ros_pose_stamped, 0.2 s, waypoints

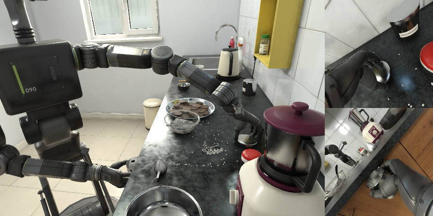R 364 220 854, 3 100 -9, 100 -3 0, 68, tips 15 6 124, 20 88 125, 4 89 125, -12 89 121, -28 89 109. L 586 608 927, 0 -2 -100, -50 -86 2, 72, tips 14 -2 124, 22 -89 125, 4 -89 125, -13 -82 121, -28 -84 109. Camera 980 -40 1410, -76 50 -42, 57 82 -6
right_pose: {position: {x: 0.3638, y: 0.2204, z: 0.8539}, orientation: {x: -0.530, y: -0.513, z: -0.486, w: 0.469}}
right_gripper: {position: 0.0678}
right_thumb: {thumb_x: 0.0152, thumb_y: 0.0057, thumb_z: 0.1242}
right_index: {index_x: 0.0205, index_y: 0.0879, index_z: 0.1252}
right_middle: {middle_x: 0.0040, middle_y: 0.0891, middle_z: 0.1248}
right_ring: {ring_x: -0.0124, ring_y: 0.0894, ring_z: 0.1214}
right_little: {little_x: -0.0279, little_y: 0.0894, little_z: 0.1092}
left_pose: {position: {x: 0.5859, y: 0.6080, z: 0.9267}, orientation: {x: 0.966, y: -0.260, z: 0.002, w: 0.009}}
left_gripper: {position: 0.0716}
left_thumb: {thumb_x: 0.0144, thumb_y: -0.0022, thumb_z: 0.1244}
left_index: {index_x: 0.0216, index_y: -0.0886, index_z: 0.1253}
left_middle: {middle_x: 0.0042, middle_y: -0.0891, middle_z: 0.1254}
left_ring: {ring_x: -0.0127, ring_y: -0.0820, ring_z: 0.1215}
left_little: {little_x: -0.0279, little_y: -0.0837, little_z: 0.1089}

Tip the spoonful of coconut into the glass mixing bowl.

right_pose: {position: {x: 0.3639, y: 0.2203, z: 0.8541}, orientation: {x: -0.530, y: -0.513, z: -0.486, w: 0.469}}
right_gripper: {position: 0.0536}
right_thumb: {thumb_x: 0.0162, thumb_y: 0.0283, thumb_z: 0.1223}
right_index: {index_x: 0.0202, index_y: 0.0760, index_z: 0.1251}
right_middle: {middle_x: 0.0038, middle_y: 0.0830, middle_z: 0.1251}
right_ring: {ring_x: -0.0127, ring_y: 0.0855, ring_z: 0.1221}
right_little: {little_x: -0.0279, little_y: 0.0896, little_z: 0.1095}
left_pose: {position: {x: 0.5742, y: 0.5737, z: 0.9269}, orientation: {x: 0.966, y: -0.260, z: 0.004, w: 0.003}}
left_gripper: {position: 0.0570}
left_thumb: {thumb_x: 0.0161, thumb_y: -0.0335, thumb_z: 0.1222}
left_index: {index_x: 0.0207, index_y: -0.0707, index_z: 0.1243}
left_middle: {middle_x: 0.0038, middle_y: -0.0803, middle_z: 0.1247}
left_ring: {ring_x: -0.0126, ring_y: -0.0785, ring_z: 0.1208}
